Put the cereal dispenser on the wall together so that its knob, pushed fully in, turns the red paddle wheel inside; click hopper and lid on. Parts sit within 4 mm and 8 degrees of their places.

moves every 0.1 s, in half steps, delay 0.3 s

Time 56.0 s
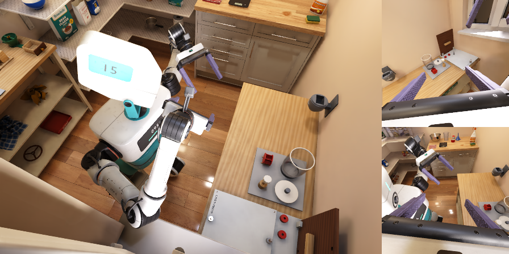C558 R505661368519568571589517459128e465674283 L521682415551547428418503443128e485710509

hold
B501500504
B503500514
B506500528
B509500542
R502500502 L500500502 B512501553
L500500502 B514501562
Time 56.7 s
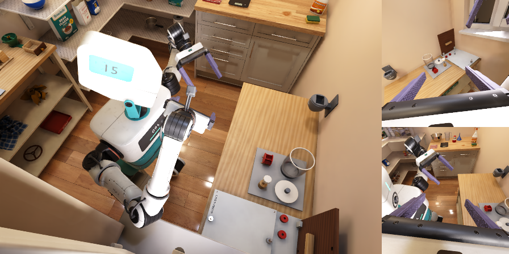C558 R506661370517568571591517461128e467674283 L521682417553547430419503441128e483710510

B515501568
B516501572
B516501573
B515501570
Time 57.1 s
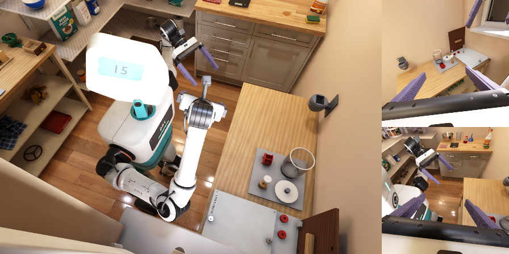C558 R513661380505568573596517477128e488674288 L520682429565547440431503428128e468710514

B514501565
B512501557
B510500547
B508500534
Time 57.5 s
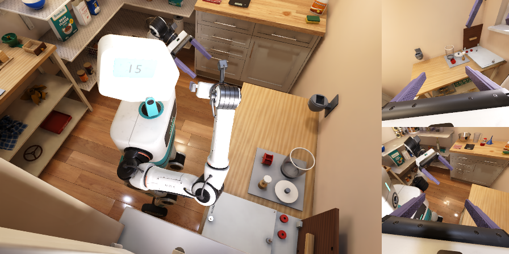C558 R519661395489568572598517499128e515674299 L515682444576547455448503414128e446710516

B505500521
L501500498
R498500499 B501500493
B504500478
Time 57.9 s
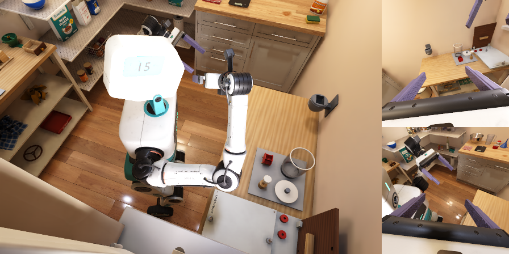C558 R522661405479568570598517512128e533674311 L511682452582547466460503408128e430710514

R502500496 B507500465
L505502498 B509500454
B511499445
B513499437
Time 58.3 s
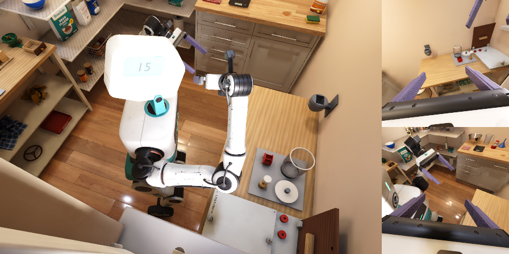C558 R523661402482568571598517508128e531674309 L514682450580547463457503410128e434710514

L501498498 B514499431
R503500499 B514499427
L500500500 B514499427
B513499429
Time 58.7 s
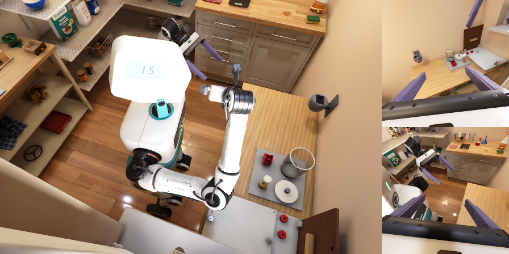C558 R530661387495568573598517491128e523674296 L530682436572547449441503419128e461710515

B512499434
B511500441
B510500451
B508500462
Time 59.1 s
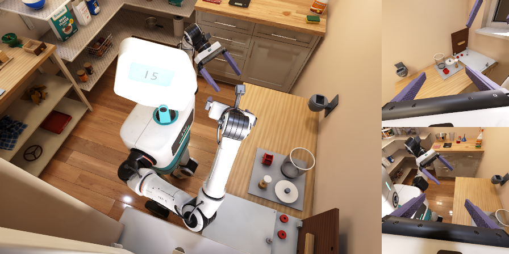C558 R535661368511568572594517469128e507674281 L546682416559547435425503434128e496710508

B505500474
R498500502 B502500488
R498500504 L498500504
hold
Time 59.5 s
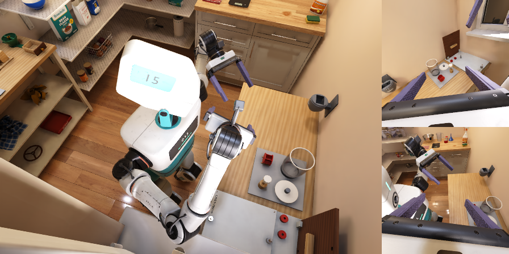C558 R536661355522568570588517456128e494674272 L554682401549547427416503446128e521710498

hold
hold
hold
R500494500e500494500 L500494500e500494500
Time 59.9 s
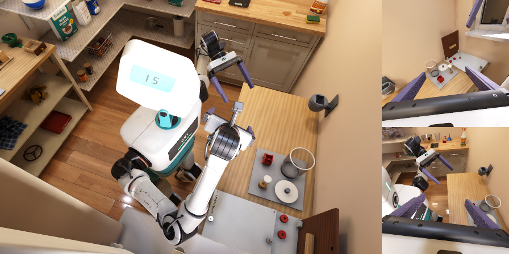C558 R536661356522568570588517456128e493674272 L554682401549547426416503446128e521710498

R500478500e500478500 L500478500e500478500
R500462500e500462500 L500462500e500462500
R498454500e500454500 L500454500e502454500
R500454500e500454500 L500454500e502454500
R500460500e500458500 L500460500e496460500
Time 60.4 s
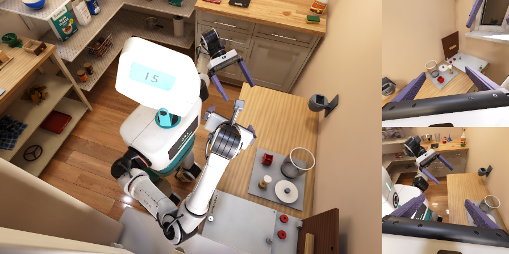C558 R536657356522568570588517456128e493672272 L554679401549547426416503446128e522708498

R500472500e500472498 L500472500e494472501
hold
L500498500
hold
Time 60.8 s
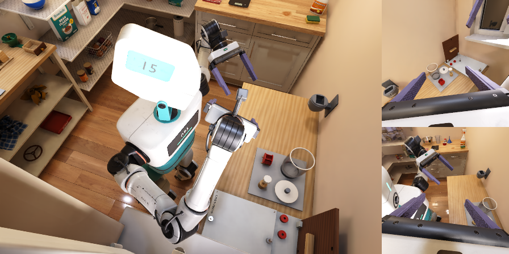C558 R536647356522568570588517456128e493661272 L554669401549547426416503446128e521696498

hold
hold
L524496496502498502460
L549496490505494506460
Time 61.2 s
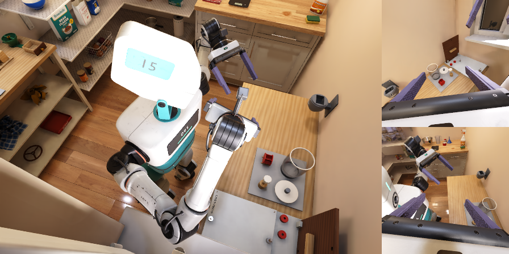C558 R536647356522568570588517456128e493661272 L554669401549547426416503446128e521696498

L574514477509486511460
L592536470512478517500
L593554461514474519500e584448474
L588568456514474519460e616468451
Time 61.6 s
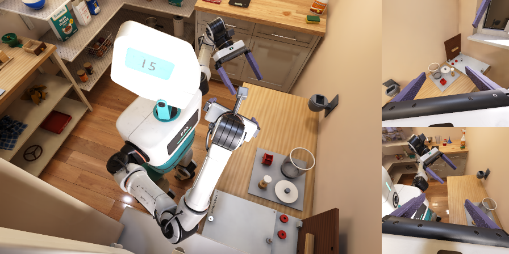C558 R536647356522568570588517455128e493661272 L561669400549551429418502443128e524692497

L580578449514476517460
L570586447514476517474
L555592447514476517500
L543598448511476515500
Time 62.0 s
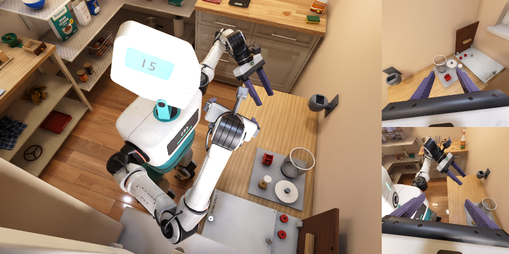C558 R536647356522568570588517455128e493660272 L581682391552565445429497430058e543682491

L532606453511478515500
L522612458513478515500
L513616465513478515500
L507618469514480517500e525540446
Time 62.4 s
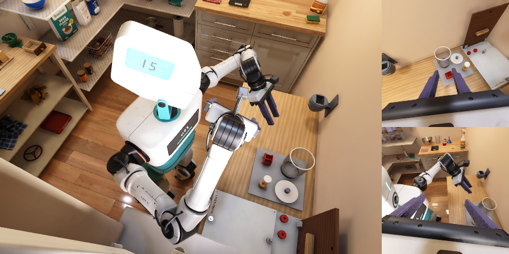C558 R536647356522568570588517455128e493660272 L593706378550578462444495417043e572692467

L504618476511480515500
L502614480509482513500
L504602482507486511500
L511586485507490507500
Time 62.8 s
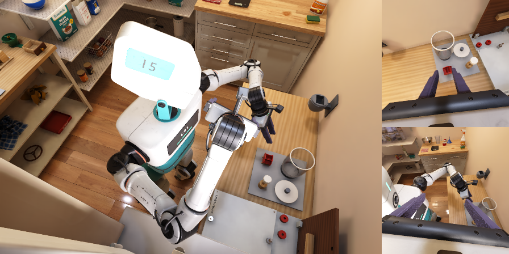C558 R536647356522568570588517455128e493661272 L596732371544587478458498409043e579702454

L513560491
L509536493
L506518497
L502508498
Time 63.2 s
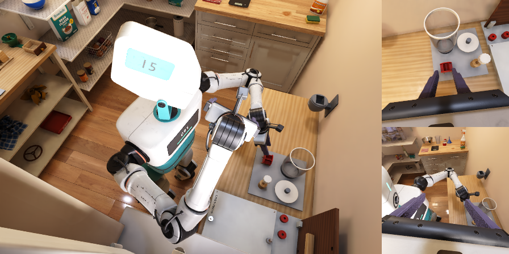C558 R536647356522568570588517455128e493661272 L597750368540591486466500406043e579708450

hold
hold
hold
L510516497500498502500
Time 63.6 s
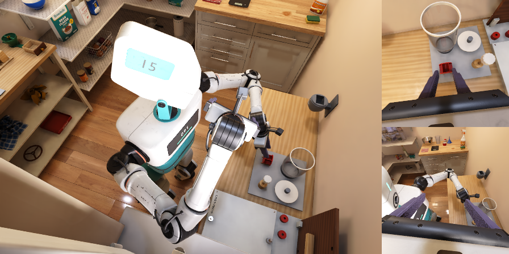C558 R536647356522568570588517456128e493661272 L598754367540590486466500406043e578710450

L517532492
L519542490
L519544492
L517538492
L512530495
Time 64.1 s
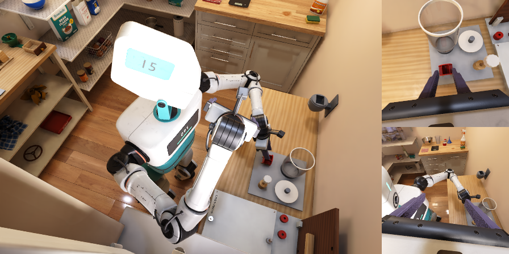C558 R536647356522568570588517456128e493661272 L601758366539591486466500406043e578712449

L506516497
L502504500
hold
L500500500500500500482
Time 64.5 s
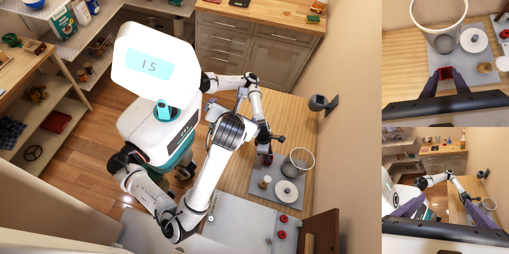C558 R536647356522568570588517455128e493661272 L604766365539591486466500406043e577715449

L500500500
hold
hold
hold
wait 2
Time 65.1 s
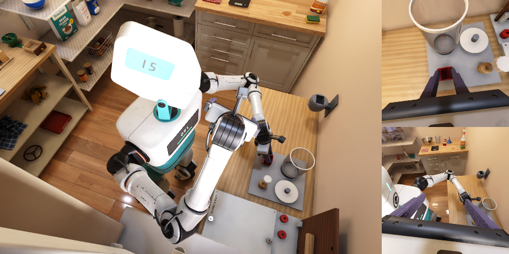C558 R536647356522568570588517456128e493661272 L604766365539591486466500406030e577715449

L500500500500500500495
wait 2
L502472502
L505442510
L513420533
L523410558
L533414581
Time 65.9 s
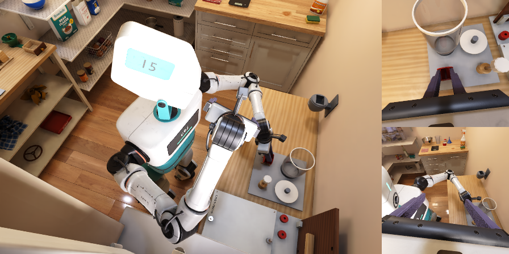C558 R536647356522568570588517456128e493661272 L605762365539591486466500406029e577714449

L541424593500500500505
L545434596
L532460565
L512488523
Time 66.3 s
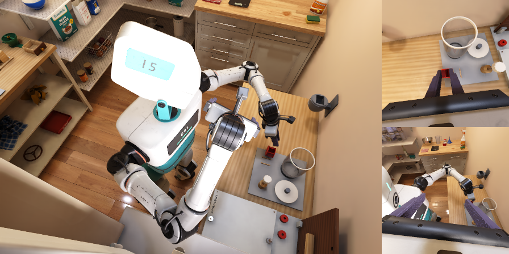C558 R536647356522568570588517456128e493661272 L610743379539591485466500406024e576704459

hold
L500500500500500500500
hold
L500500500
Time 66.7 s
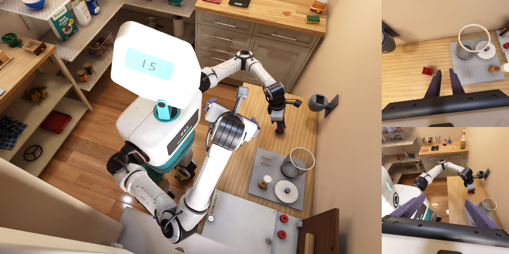C558 R536647356522568570588517456128e493661272 L616736390539591485466499406025e570696470

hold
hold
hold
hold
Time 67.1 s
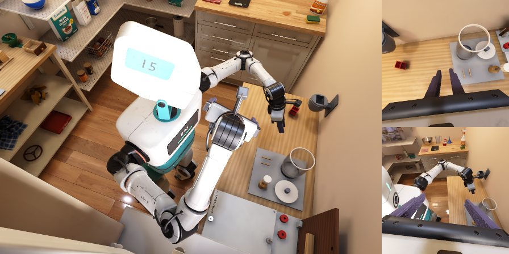C558 R536647356522568570588517456128e493661272 L616736390539591485466499406025e570696470

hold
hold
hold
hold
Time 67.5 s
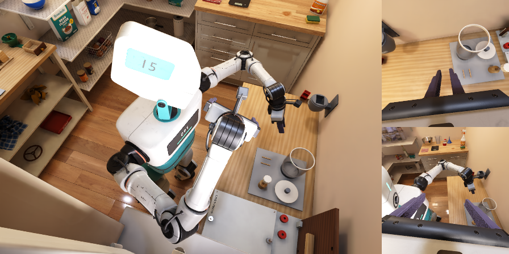C558 R536647356522568570588517456128e493661272 L616736390539591485466499406025e570696470

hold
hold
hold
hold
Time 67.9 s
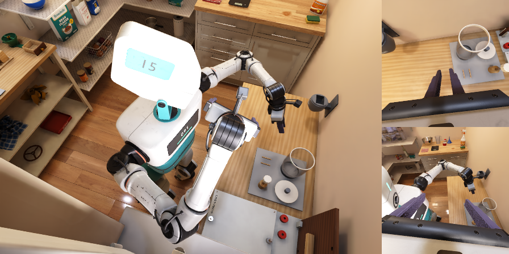C558 R536647356522568570588517456128e493661272 L616736390539591485466499406025e570696470

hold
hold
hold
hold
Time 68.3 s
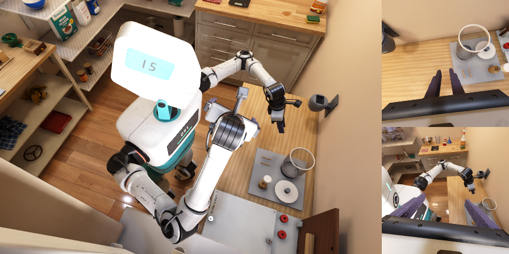C558 R536647356522568570588517456128e493661272 L616736390539591485466499406025e570696470

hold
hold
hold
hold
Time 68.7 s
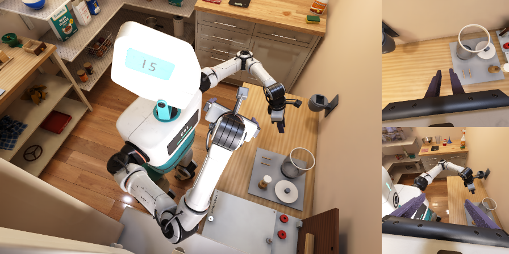C558 R536647356522568570588517456128e493661272 L616736390539591485466499406025e570697470

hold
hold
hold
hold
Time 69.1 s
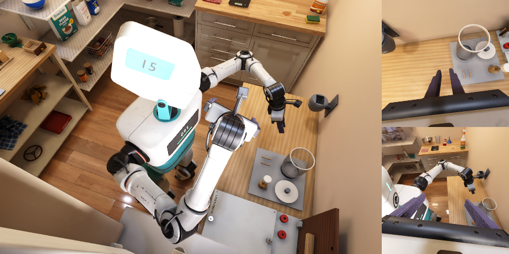C558 R536647356522568570588517456128e493661272 L616736390539591485466499406025e570696470

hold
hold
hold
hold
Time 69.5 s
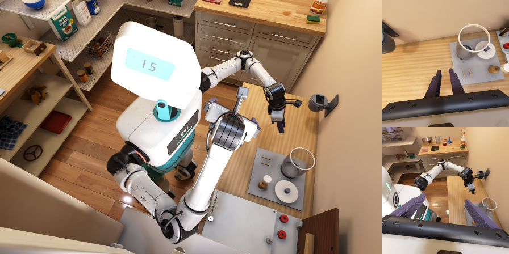C558 R536647356522568570588517456128e493661272 L616736390539591485466499406025e570696470

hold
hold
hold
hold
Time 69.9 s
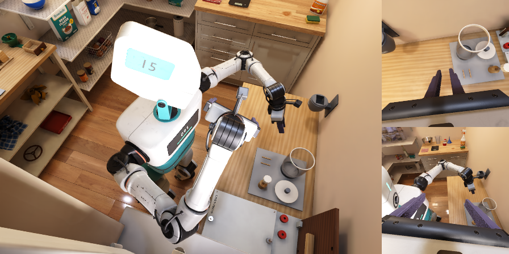C558 R536647356522568570588517456128e493661272 L616736390539591485466499406025e570696470

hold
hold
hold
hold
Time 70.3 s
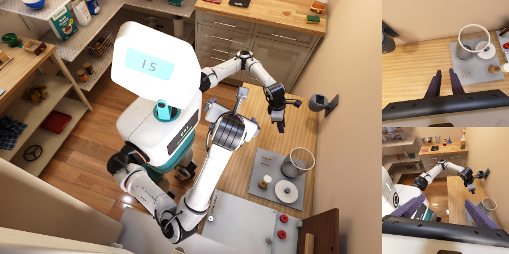C558 R536647356522568570588517456128e493661272 L616736390539591485466499406025e570696470

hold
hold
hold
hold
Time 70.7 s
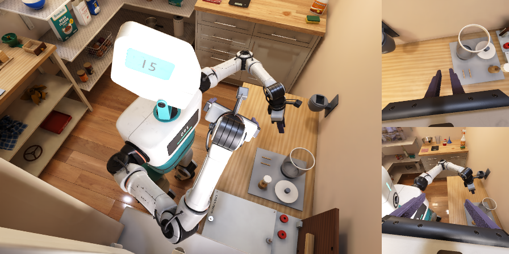C558 R536647356522568570588517456128e493661272 L616736390539591485466499406025e570696470

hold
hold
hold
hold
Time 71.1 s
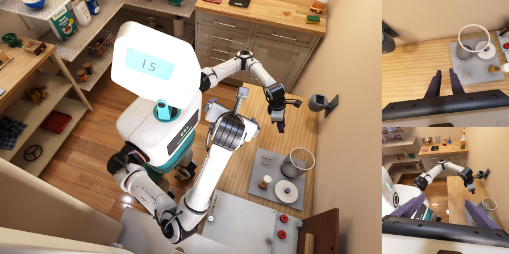C558 R536647356522568570588517456128e493661272 L616736390539591485466499406025e570696470

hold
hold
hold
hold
